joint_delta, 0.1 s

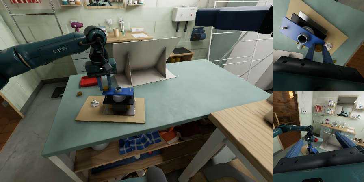R joints 68 31 -7 138 -107 84 13, 361 -92 438, 63 78 -7, 75 -58 32, 110. L joints 96 42 -85 92 -86 98 -104, 497 204 134, 0 0 -100, -43 90 0, 26. Torso joints 357. Base. Camera 114 12 437, 77 11 -62, 14 -99 0

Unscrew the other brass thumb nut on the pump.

L502499499499502502785474 B500500500
